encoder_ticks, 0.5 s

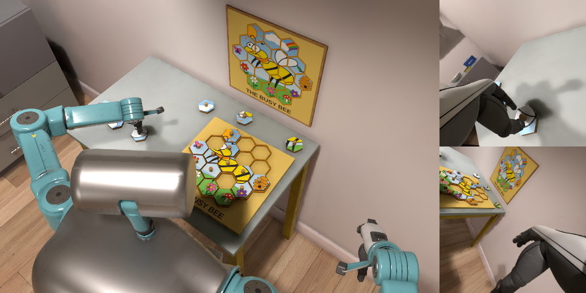R joints 76 119 -54 135 103 -50 7, 379 -403 192, 0 0 -100, 97 26 0, 96, tips 15 -12 123, 21 106 124, 4 106 125. L joints 98 66 -94 110 48 -91 107, 538 415 49, 0 0 -100, -50 -86 1, 13, tips 16 -27 124, 15 -67 126, 6 -44 74. Torso joints 169. Base. Camera -67 -317 1104, 50 32 -80, 48 -88 -5
2915,3404,1434,3587,3218,1475,2125,96,15,-12,123,21,106,124,4,106,125,3158,2804,975,3305,2592,1014,3267,13,16,-27,124,15,-67,126,6,-44,74,169,0,0,2048

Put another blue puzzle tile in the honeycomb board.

2915,3404,1434,3587,3218,1475,2125,96,15,-12,123,21,106,124,4,106,125,3128,2792,965,3292,2565,1032,3290,4,16,-31,124,16,-61,124,6,-44,73,169,0,0,2048
